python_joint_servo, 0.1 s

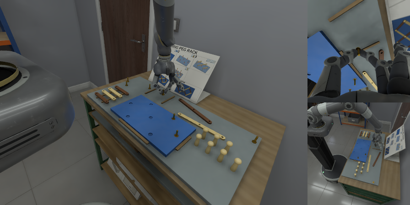R joints 6 63 20 80 -45 46 56, 710 65 84, 7 -5 -100, 78 -62 8, 3, tips 0 -15 175, 30 105 171, 0 11 177, -30 106 171. Torso joints 925. Base. Camera 67 -306 493, 69 46 -56, 59 -80 6
arm.servo_j([0.099, 1.106, 0.343, 1.391, -0.792, 0.799, 0.974])
arm.gripper.move(0.003)
arm.move_thumb(0.000, -0.015, 0.175)
arm.move_index(0.030, 0.105, 0.171)
arm.move_middle(0.000, 0.011, 0.177)
arm.move_ring(-0.030, 0.106, 0.171)
torso.move(0.925)
base.move(0.000, 0.000, 0.000)

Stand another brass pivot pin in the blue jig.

arm.servo_j([0.099, 1.017, 0.329, 1.553, -0.780, 0.720, 1.050])
arm.gripper.move(0.000)
arm.move_thumb(0.000, -0.008, 0.172)
arm.move_index(0.030, 0.101, 0.174)
arm.move_middle(0.000, 0.000, 0.173)
arm.move_ring(-0.030, 0.099, 0.175)
base.move(0.000, 0.000, -0.001)
